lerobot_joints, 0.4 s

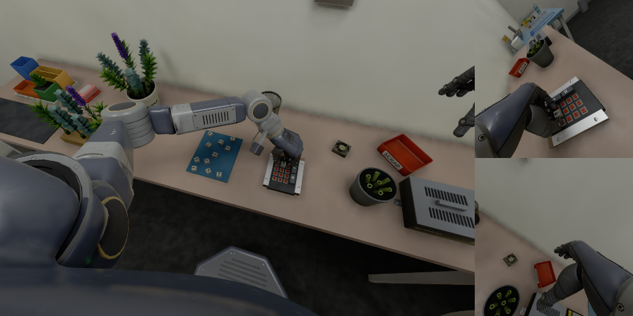R joints 59 81 -52 98 65 -96 25, 517 -314 1164, 0 0 -100, 100 0 0, 96, tips 15 -12 123, 21 106 124, 4 106 125, -13 107 122, -28 104 102. L joints 26 64 -90 81 87 -56 -40, 458 -27 893, 0 0 -100, -3 100 0, 11, tips 15 -29 124, 15 -67 125, 7 -43 73, -10 -40 65, -21 -39 59. Torso joints 622. Base. Head 17 59. Camera 99 19 1468, 49 16 -86, 30 -95 0
{"right_j1.pos": 59.4, "right_j2.pos": 80.7, "right_j3.pos": -51.5, "right_j4.pos": 97.6, "right_j5.pos": 65.0, "right_j6.pos": -96.3, "right_j7.pos": 25.2, "right_grip.pos": 100, "right_thumb_x.pos": 14.9, "right_thumb_y.pos": -12.0, "right_thumb_z.pos": 123.1, "right_index_x.pos": 21.1, "right_index_y.pos": 105.6, "right_index_z.pos": 124.2, "right_middle_x.pos": 3.9, "right_middle_y.pos": 106.3, "right_middle_z.pos": 125.3, "right_ring_x.pos": -12.6, "right_ring_y.pos": 106.7, "right_ring_z.pos": 121.6, "right_little_x.pos": -28.2, "right_little_y.pos": 104.4, "right_little_z.pos": 102.2, "left_j1.pos": 26.1, "left_j2.pos": 64.0, "left_j3.pos": -89.7, "left_j4.pos": 81.3, "left_j5.pos": 87.0, "left_j6.pos": -55.8, "left_j7.pos": -39.9, "left_grip.pos": 12, "left_thumb_x.pos": 15.3, "left_thumb_y.pos": -28.8, "left_thumb_z.pos": 124.1, "left_index_x.pos": 15.4, "left_index_y.pos": -66.5, "left_index_z.pos": 125.3, "left_middle_x.pos": 6.6, "left_middle_y.pos": -43.5, "left_middle_z.pos": 72.8, "left_ring_x.pos": -9.8, "left_ring_y.pos": -40.3, "left_ring_z.pos": 64.7, "left_little_x.pos": -21.4, "left_little_y.pos": -39.3, "left_little_z.pos": 58.7, "t1.pos": 622.2, "forward.pos": 0.0, "left.pos": 0.0, "turn_left.pos": 0.0, "pan.pos": 17.3, "tilt.pos": 58.8}

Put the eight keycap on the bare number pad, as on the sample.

{"right_j1.pos": 59.4, "right_j2.pos": 80.7, "right_j3.pos": -51.5, "right_j4.pos": 97.7, "right_j5.pos": 65.0, "right_j6.pos": -96.3, "right_j7.pos": 25.2, "right_grip.pos": 100, "right_thumb_x.pos": 14.9, "right_thumb_y.pos": -12.0, "right_thumb_z.pos": 123.1, "right_index_x.pos": 21.1, "right_index_y.pos": 105.6, "right_index_z.pos": 124.3, "right_middle_x.pos": 3.9, "right_middle_y.pos": 106.3, "right_middle_z.pos": 125.3, "right_ring_x.pos": -12.6, "right_ring_y.pos": 106.7, "right_ring_z.pos": 121.6, "right_little_x.pos": -28.2, "right_little_y.pos": 104.3, "right_little_z.pos": 102.2, "left_j1.pos": 26.2, "left_j2.pos": 64.9, "left_j3.pos": -88.9, "left_j4.pos": 82.1, "left_j5.pos": 87.2, "left_j6.pos": -56.8, "left_j7.pos": -39.0, "left_grip.pos": 10, "left_thumb_x.pos": 15.3, "left_thumb_y.pos": -28.2, "left_thumb_z.pos": 124.2, "left_index_x.pos": 14.6, "left_index_y.pos": -64.9, "left_index_z.pos": 125.2, "left_middle_x.pos": 5.7, "left_middle_y.pos": -43.4, "left_middle_z.pos": 73.0, "left_ring_x.pos": -9.7, "left_ring_y.pos": -40.6, "left_ring_z.pos": 65.0, "left_little_x.pos": -21.5, "left_little_y.pos": -39.3, "left_little_z.pos": 59.1, "t1.pos": 622.2, "forward.pos": 0.0, "left.pos": 0.0, "turn_left.pos": 0.0, "pan.pos": 17.3, "tilt.pos": 58.7}
